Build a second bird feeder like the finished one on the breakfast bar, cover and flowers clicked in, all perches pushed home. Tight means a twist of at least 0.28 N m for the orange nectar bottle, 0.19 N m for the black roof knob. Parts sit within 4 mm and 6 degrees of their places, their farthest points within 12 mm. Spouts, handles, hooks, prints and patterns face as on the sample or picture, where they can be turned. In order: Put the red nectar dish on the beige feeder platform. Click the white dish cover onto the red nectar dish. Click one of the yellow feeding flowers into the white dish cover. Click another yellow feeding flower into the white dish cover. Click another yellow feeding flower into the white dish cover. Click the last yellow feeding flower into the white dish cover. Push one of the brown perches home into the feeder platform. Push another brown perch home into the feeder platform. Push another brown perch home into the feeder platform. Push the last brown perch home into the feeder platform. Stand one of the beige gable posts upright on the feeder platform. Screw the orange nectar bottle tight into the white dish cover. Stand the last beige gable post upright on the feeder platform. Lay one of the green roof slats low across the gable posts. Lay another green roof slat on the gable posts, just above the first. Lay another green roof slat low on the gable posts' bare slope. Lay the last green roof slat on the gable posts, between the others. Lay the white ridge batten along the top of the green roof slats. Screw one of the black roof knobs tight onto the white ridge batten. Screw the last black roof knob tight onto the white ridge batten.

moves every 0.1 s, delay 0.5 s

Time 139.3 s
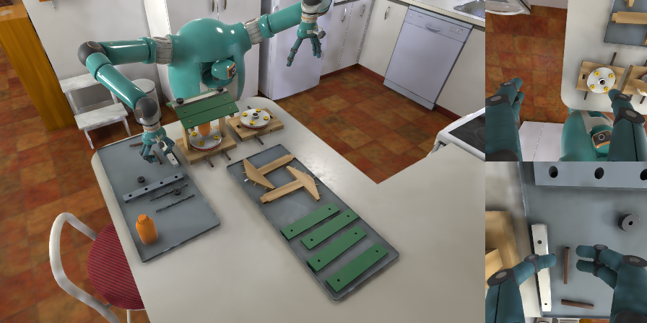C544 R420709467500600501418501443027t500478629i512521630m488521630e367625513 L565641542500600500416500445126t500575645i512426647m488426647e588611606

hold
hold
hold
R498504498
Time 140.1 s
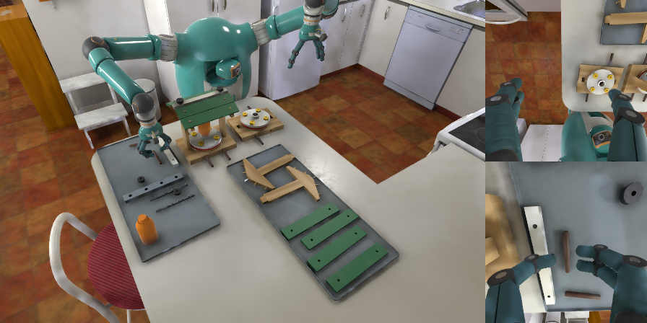C544 R416709473500600501414501450027t500478629i512521630m488521630e367625522 L567641537500600500413500451126t500575645i512426647m488426647e594611599

R498510498
R498507499499500500500
R497507499
R496506498
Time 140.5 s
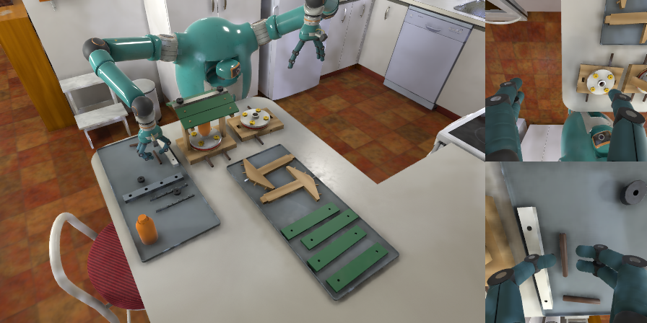C544 R415712472500600501413501450027t500478629i512521630m488521630e367626522 L567641537500600500413500451126t500575645i512426647m488426647e594611599

R496505497
R497504498
R498502499
hold
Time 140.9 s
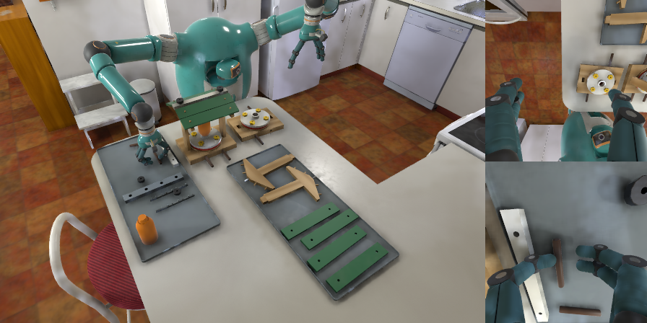C544 R414717471500600500413500450027t500478629i512521630m488521630e368628521 L567641537500600500413500451126t500575645i512426647m488426647e594611599

hold
hold
Rt500501500
Rt500505500i500495500m500496500
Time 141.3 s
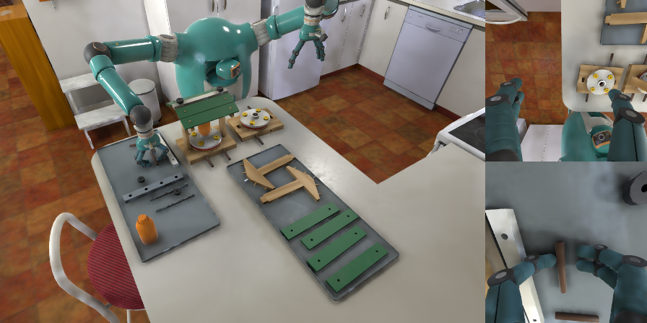C544 R412719470500600500413500450026t500478629i512521630m488521630e368629520 L567641537500600500413500451126t500575645i512426647m488426647e594611599

hold
Rt500504500m500496500
Rt500503500i500496500m500496500
Ri500496500m500496500
Rt500502500i500496500m500496500
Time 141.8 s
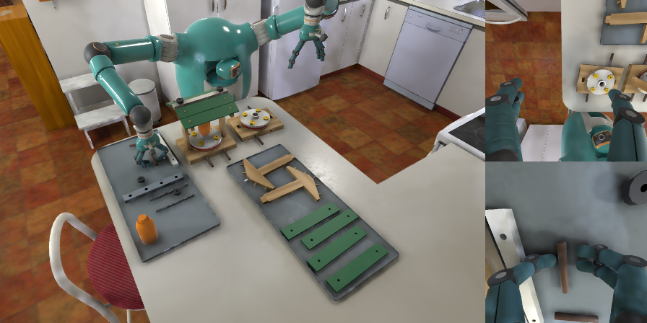C544 R412719470500600500413500450026t500478629i512521630m488521630e368629520 L567641537500600500413500451126t500575645i512426647m488426647e594611599

Rt500503500i500496500m500496500
Rt500503500i500496500m500496500
Rt500504500i500496500m500496500
Rt500499500i500501500m500498500
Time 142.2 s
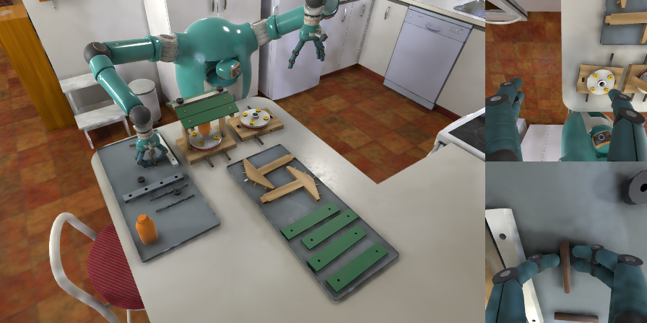C544 R412719470500600500413500450017t500483629i512516630m488517630e368629520 L567641537500600500413500451126t500575645i512426647m488426647e594611599

Rt500506496i500495497m500495497
Rt500513491i500490494m500490494
Rt500518487i500485491m500487491
Rt500516489m500487492
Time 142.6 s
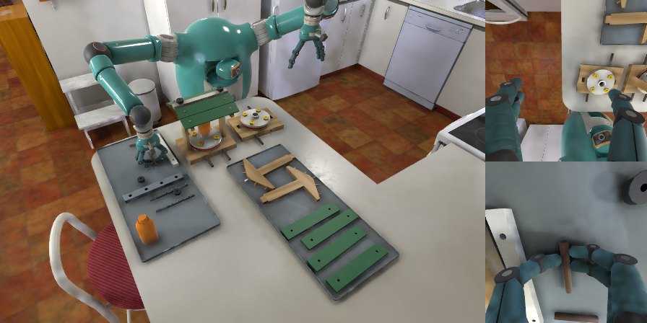C544 R412719470500600500413500450010t500485629i512512630m488512630e368629520 L567641537500600500413500451126t500575645i512426647m488426647e594611599

Rt500516490i500485492m500486492
hold
hold
hold
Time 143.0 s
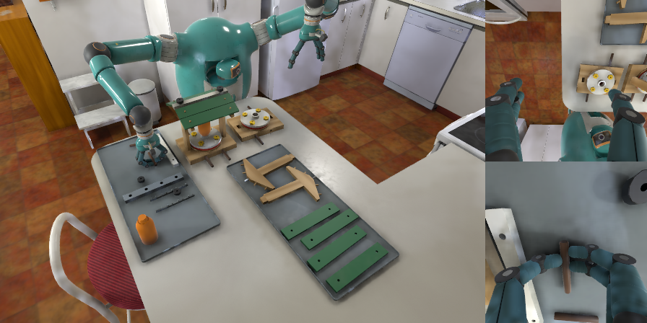C544 R412720470500600500413500450006t500487628i512510630m488511629e368629520 L567641537500600500413500451126t500575645i512426647m488426647e594611599

R500493500 L497498500500505500500
R501483500 L493497501500512500500e497494500
R505467500 L487497502500523500500e496493499
R509454501500499501500 L481498503500533500500e496494498
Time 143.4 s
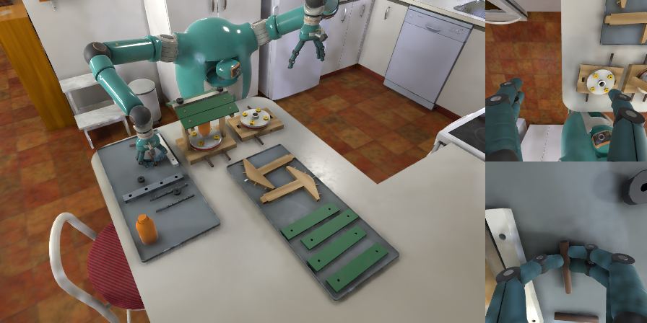C544 R412720470500600500413500450005t500488628i512510630m488510629e368629520 L567641537500600500413500451126t500575645i512426647m488426647e594611599

R513444503500498501500 L478499504500539500500e497498495
R516439503500497500500 L477500504500541500500
R517438503501497500500 L477501504500541501500
R518437503501498500500e510480501 L476500503500541501500e495496493
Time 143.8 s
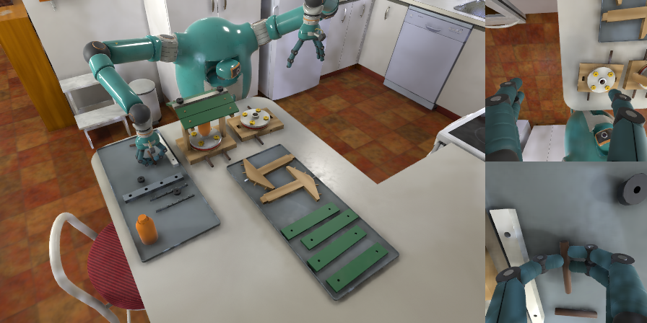C544 R412716470500600500413500450005t500488628i512510630m488510629e367628521 L565641537500600500409500459126t500575645i512426647m488426647e594611599

R519438503500498500500e513479500 L476501503500542500500e494494494
R520440504500497501500e516480498 L477500504500541500500e494496492
R523443504500497501500e520481496 L477500504500541500500
R527447505500498500500e524480495 L477501503500541501500
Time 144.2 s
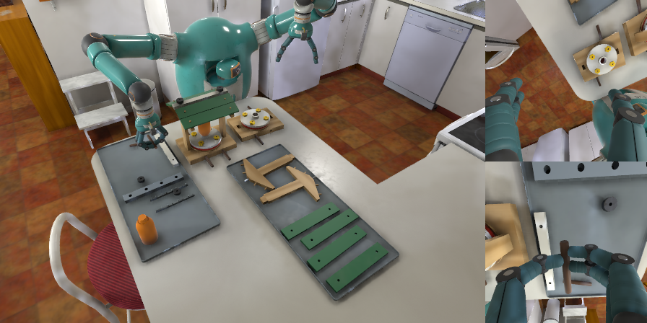C544 R417694471500600499415500448005t500488628i512510630m488510629e367621524 L557640538501600500401501512126t500575645i512426647m488426647e592609597

R533454506501498500500e528480494 L477501503500541501500e494498490
R539459508500497500500 L477500504500541500500e492495491
R547469510500497500500t500515490i500485490 L477500504500541500500e492498488
R555476511500498500500 L477500504500542500500e492501486
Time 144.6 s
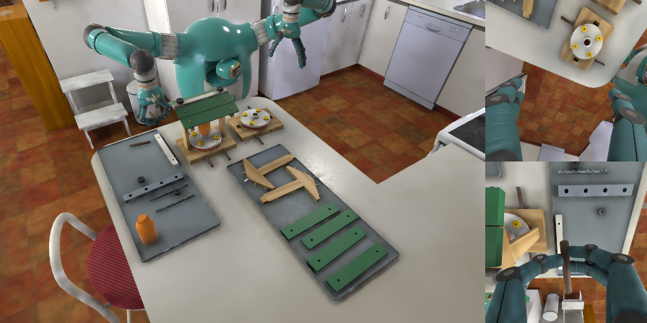C544 R425667472500600500417500445005t500488628i512510630m488510629e372613524 L546640540500600500426500567126t500575645i512426647m488426647e590608594

R560486512500498500500 L477501503500542500500e491503483
R563490513500497500500 L477500503500541501500e491503484
R563497513500497500500 L478502504501540501500e491505483
R564499513500497499500 L480501504500537500500
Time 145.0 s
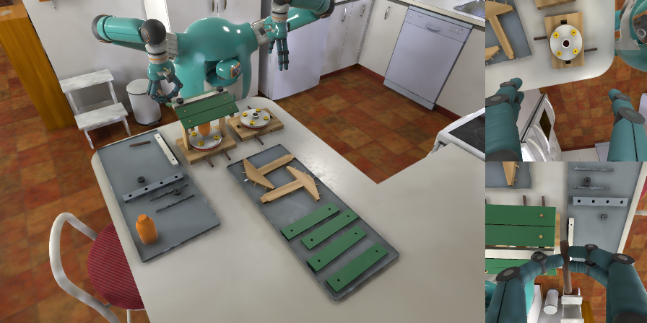C544 R439646475500600500419500441005t500488628i512510630m488510629e384605522 L536641541500600500478500598126t500575645i512426647m488426647e587607589

R564504513500498499500 L484501503500527500500
R563509513500498500500 L490502501500516500500
R561514513500497500500 L496502500500508501500
R557519512499497499500
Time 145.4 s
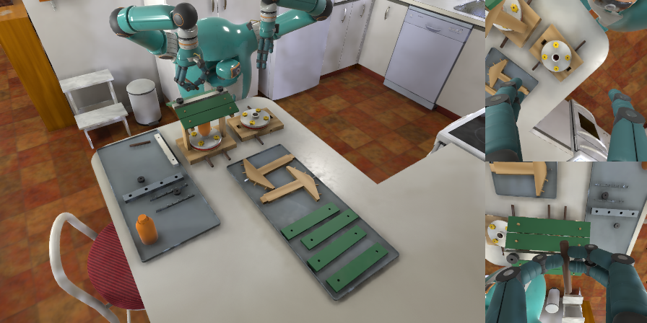C544 R464639480500600500421500438005t500488628i512510630m488510629e404599519 L526641543500600500539500592126t500575645i512426647m488426647e583608583

R551528510499497499500e543513505
R544537509
R536545508500498500500
R532550507500497499500 L500499500
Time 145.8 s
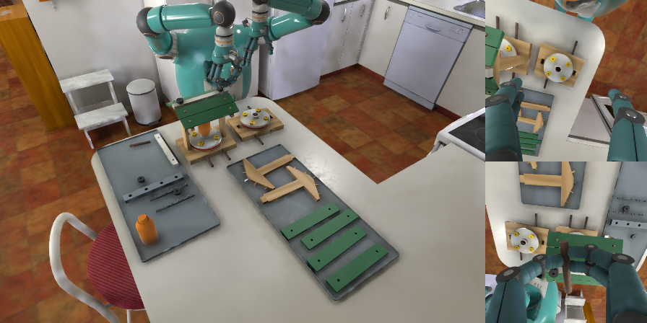C544 R492640486500600501424500436005t500488628i512510630m488510629e427599518 L519641544501600500573499569126t500575645i512426647m488426647e580610577

R528556506500497499500
R525559505500497499500
R523559505500497499500
R520556504
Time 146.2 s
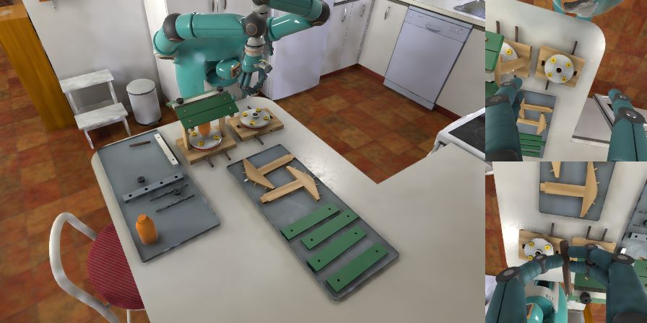C544 R514651490500600500426500433005t500488628i512510630m488510629e447605520 L519642544500600500574500567126t500575645i512426647m488426647e580611577

R515542503500499500500
R509526502500499500500
R504511501
hold
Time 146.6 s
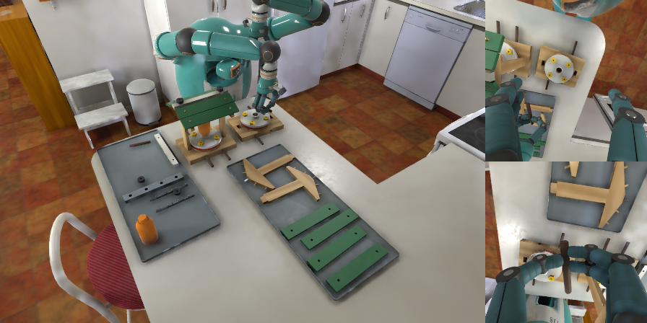C544 R527675493500600501429500430005t500488628i512510630m488510629e457617518 L519641544500600500574500567126t500575645i512426647m488426647e580610577

hold
hold
hold
Rt500515491m500486492 B500501499
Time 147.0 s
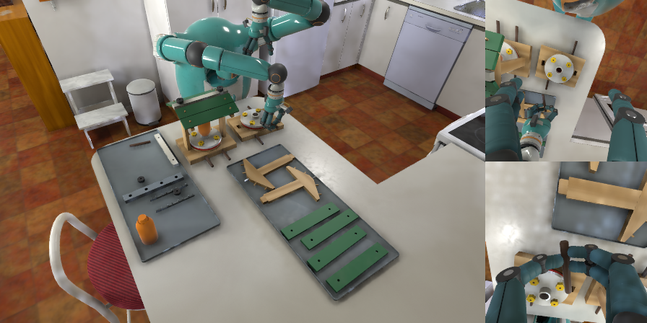C544 R533693494500600501430501428005t500488628i512510630m488510629e463628518 L520641544500600500574500567126t500575645i512426647m488426647e580610577

B499504496
R500500500 B497509492
B496515488
B495520483
B494524479
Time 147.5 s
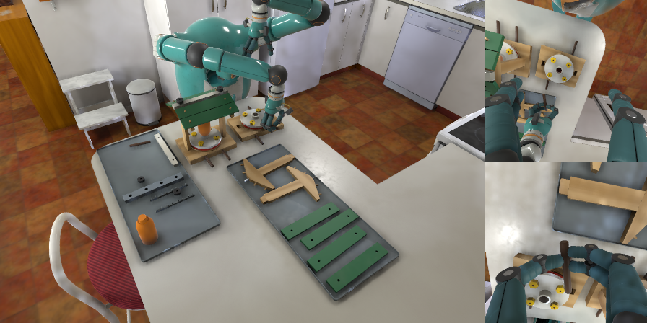C544 R534694494500600501431501428005t500488628i512510630m488510629e463628518 L519641544500600500574500567126t500575645i512426647m488426647e580610577

B493528477
B493531474
B492534471
B491535470
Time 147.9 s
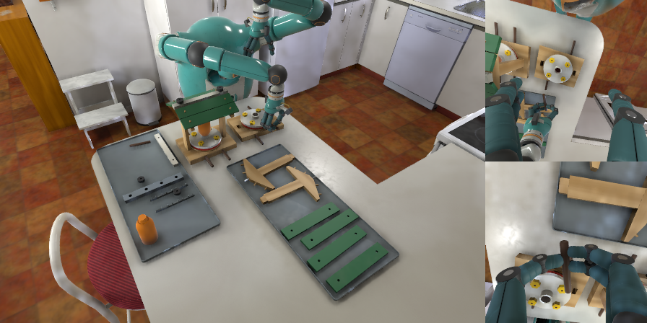C544 R534694495501600501429501430005t500488628i512509630m488510630e464628521 L521641545500600500576500565126t500575645i512426647m488426647e583610577

B491537469
B492537468
B492537468
B491537468
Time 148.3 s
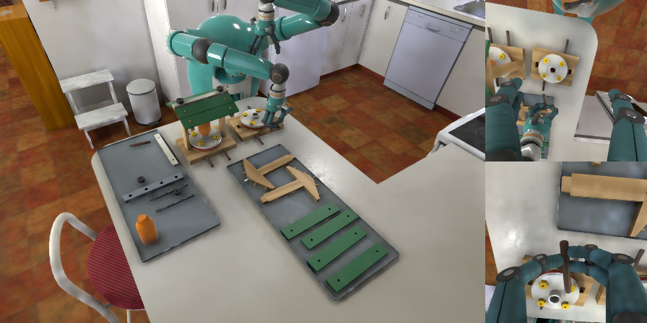C544 R536694498501600500424501435005t500488628i512509630m488510630e468628528 L527641549500600500581500559126t500575645i512426647m488426647e590610575

B491536470
B492533472
B493530474
B494526477
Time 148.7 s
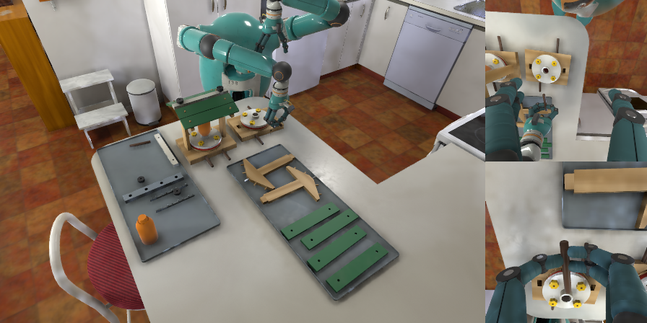C544 R538694501501600500418501443005t500488628i512509630m488510630e473628537 L534641553500600500586500551126t500575645i512426647m488426647e599610573

B494523481
B495518485
B497513488
B498508493
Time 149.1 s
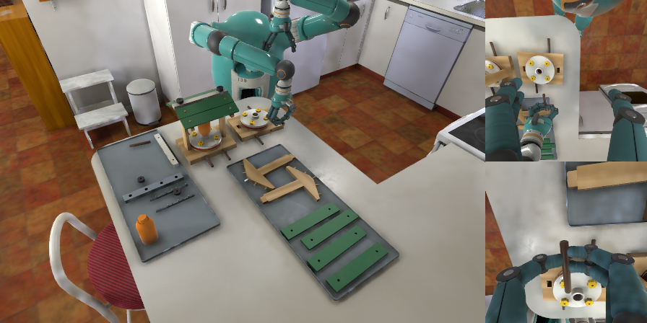C544 R541694504500600500413501450005t500488628i512509630m488510630e480628546 L542641556500600500590500544126t500575645i512426647m488426647e608610570

hold
hold
hold
hold
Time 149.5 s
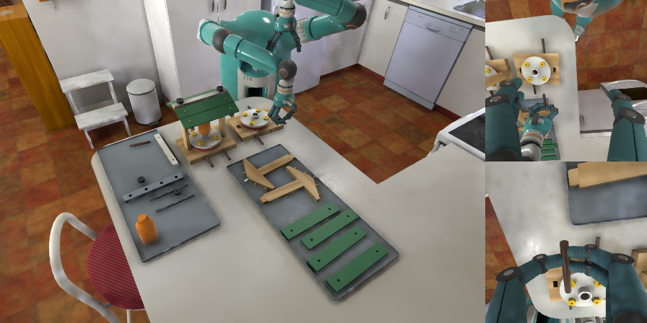C544 R543694505500600500411501455005t500488628i512509630m488510630e484628551 L547641557500600500592500539126t500575645i512426647m488426647e614610568

hold
R500505500 L496505500
R499512499 L490513500
R498528498t500515492i500484489m500486491 L480529501
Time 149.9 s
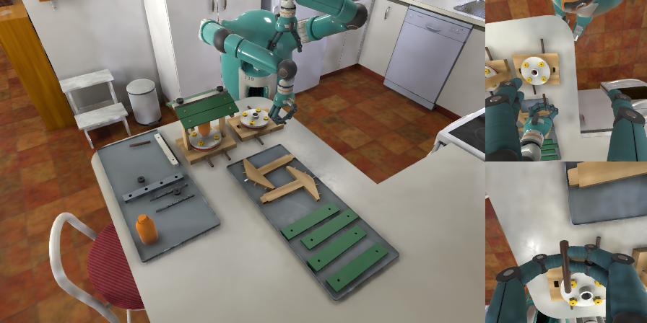C544 R543694505501600500410501456005t500488628i512509630m488510630e485628552 L547641557500600500593500538126t500575645i512426647m488426647e615610567

R498541497 L472544501
R498547498 L467553501e478519481
R498542499 L466554501e475519482
R499529501499500499500 L466555502e472522482
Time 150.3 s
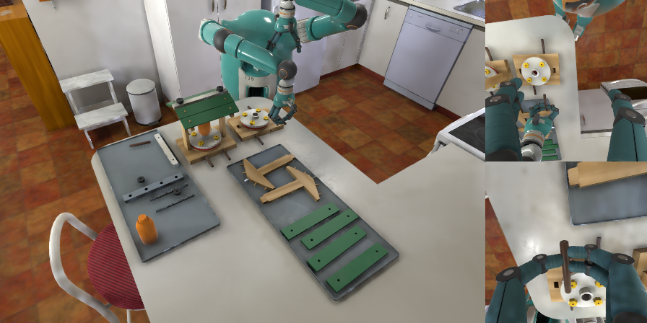C544 R543695505500600500410501456005t500488628i512509630m488510630e485629552 L546643557500600500593500538126t500575645i512426647m488426647e615611567

R499515502 L466556502e470524483
R499506502 L466556501
L466555501
L467555501
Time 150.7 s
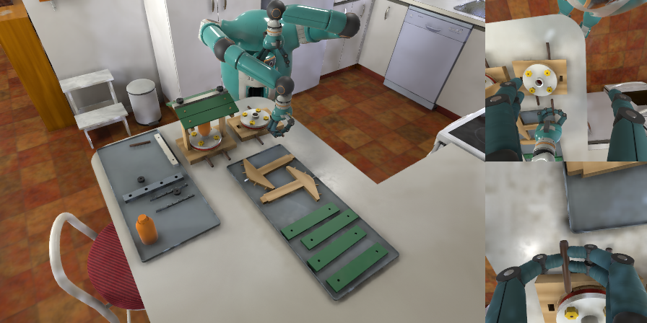C544 R542712504500600501410501456005t500488629i512509630m488510630e485637550 L534662557500600500592500538126t500575645i512426647m488426647e608617560

R500500500 L469554501
L476549501
L484542501
L492529501
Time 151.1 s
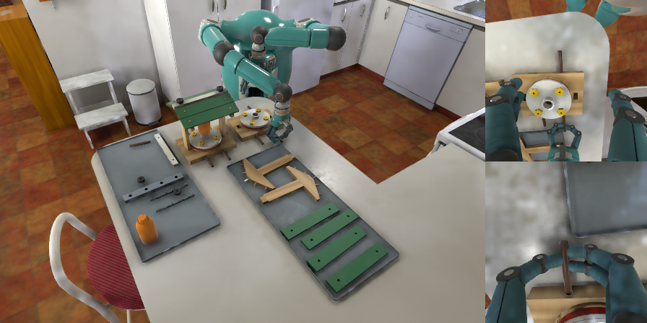C544 R542718505501600500410501456005t500488629i512509630m488510630e485641549 L519686557500600500592499538126t500575645i512426647m488426647e595627553

L497518500
hold
L501502500
hold
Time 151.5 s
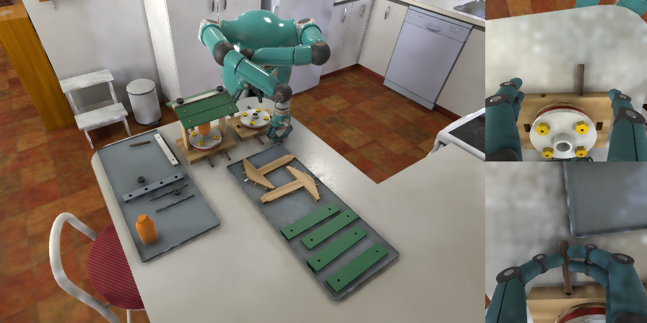C544 R542719505501600500410501456005t500488629i512509630m488510630e485641549 L507708558500600501592499538126t500575645i512426647m488426647e581640549

hold
R499501499500501501500 L501500498500501500500
L502500496
R498501501500502501500 L504500494
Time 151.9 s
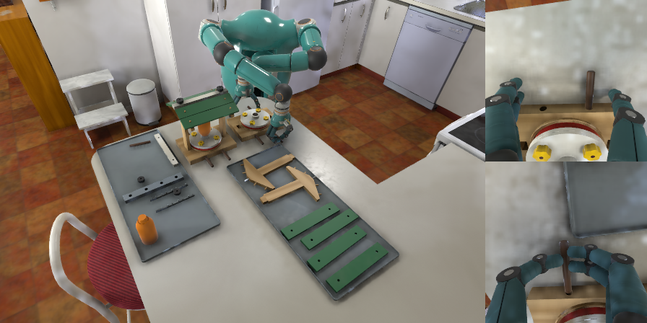C544 R542719505501600500410501456005t500488629i512509630m488510630e485641549 L506715558500600500592500538126t500575645i512426647m488426647e578646549

R498501502 L505499493
R497501503500501500500 L504499494
R497500505 L502499496
R497500505 L501500498
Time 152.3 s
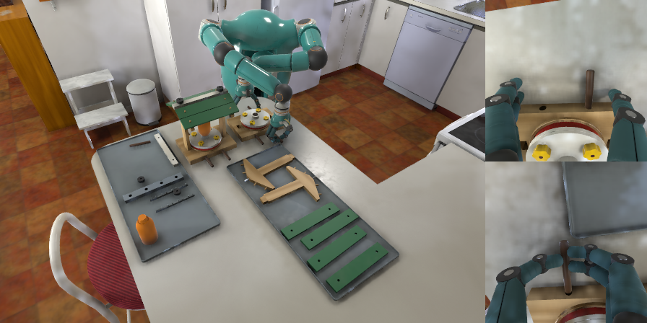C544 R542719505500600500410500457005t500488629i512509630m488510630e485641549 L506715557500600500593500537126t500575645i512426647m488426647e579646549

R498500505
R498500504
R499500503
hold
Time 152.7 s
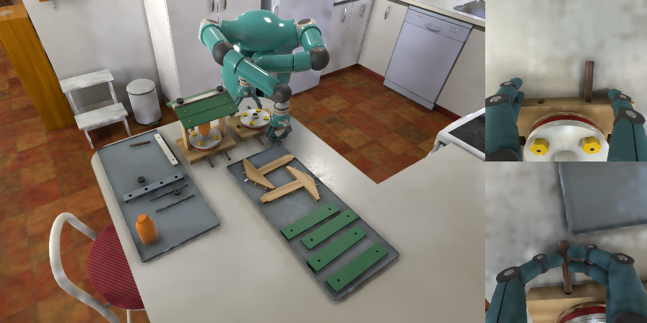C544 R541719506500600500409500458005t500488629i512509630m488510630e484641549 L508715555500600500593500537126t500575645i512426647m488426647e581646549

hold
R499500504
R497500508
R494501512 Lt500500501
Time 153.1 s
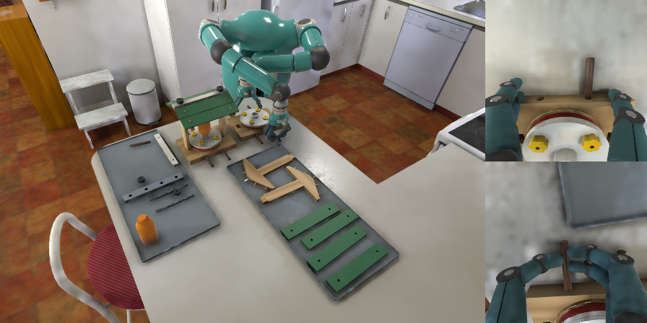C544 R540719507500600500409500458005t500488629i512509630m488510630e482639549 L508715554500600500593500538126t500575645i512426647m488426647e581646549

R492501516 L500500499499501500500
R491501518 L501500498
R491501518 Lt500499500
R493501515
R494501513t500517487i500486492m500487492
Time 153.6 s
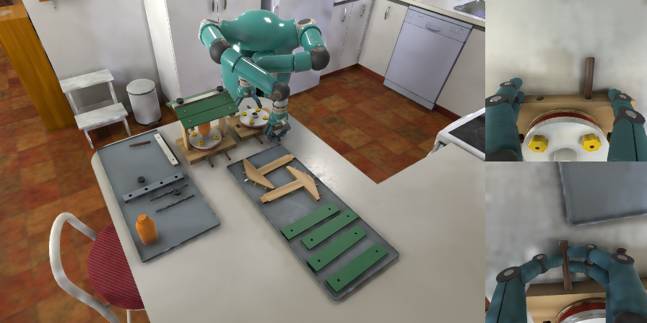C544 R539719508500600499409500458005t500488629i512509629m488510630e481638549 L508715555500600500593500538126t500575645i512426647m488426647e581646549

Lm500501500
hold
R498503507 Lm500502500
R499503504
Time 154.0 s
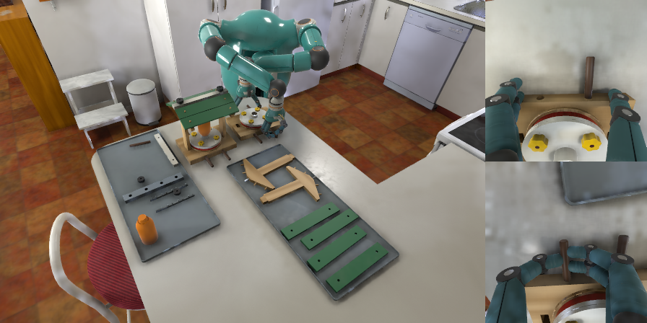C544 R536719513500600499409500458005t500488629i512509630m488510629e475635548 L507714556500600501593500538126t500575646i512426647m488426647e581646549

R501502500
R502502497
R503502497 Lm500502501
R502502498
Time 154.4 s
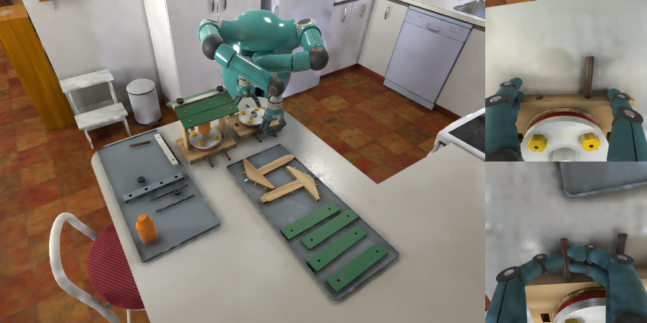C544 R536718515500600498409500459004t500488629i512509630m488510630e474634548 L507715557500600501592500538126t500574646i512426647m488425646e580646549

hold
hold
hold
Rt500509494i500492496m500493496 L500494500
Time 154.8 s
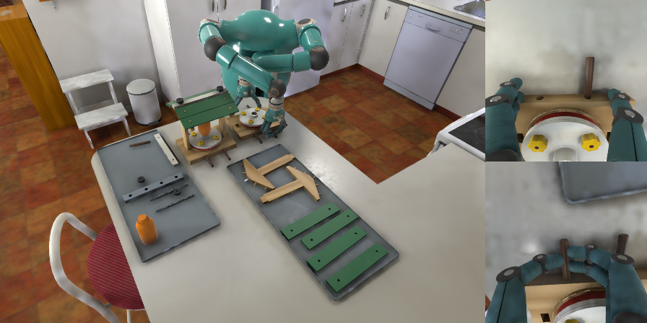C544 R537719513500600500409500458004t500488629i512509630m488510630e476635548 L507715555500600500592500538126t500575646i512426647m488426646e580646549

Rt500500501i500499500m500499500 L500487503500499500500
Rt500498500i500501500m500501500 L504475504500495500500t500501499
Rt500497500i500503500m500503500 L512466505500489500500m500499500e512476503
Rt500497499i500504500m500504500 L525461500500481500500e526472505
R500499500t500493501i500509500m500509500 L537459496500474500500t500500501e538472508
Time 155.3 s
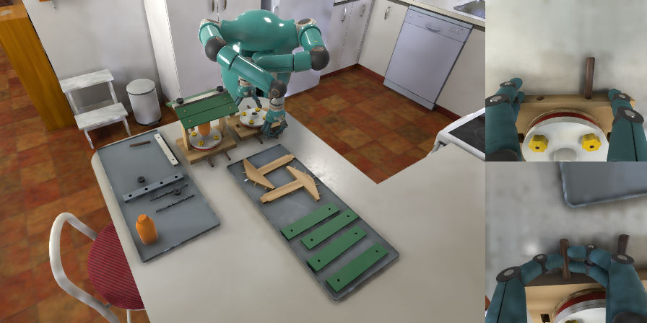C544 R537719512500600500409500458004t500488629i512509630m488510630e477636548 L508714555500600500593500538126t500575646i512426647m488427647e581646549

R500493500500501500500t500491500i500509500m500509500 L546461494501469500500t500500501e547475512
R499484499500503500500t500494500 L550463494501467499500e550476517
R494470498500510500500i500504500 L553465493501467499500t500499500e551478522
R489457498500519500500m500501501 L554466490500467499500e551480527
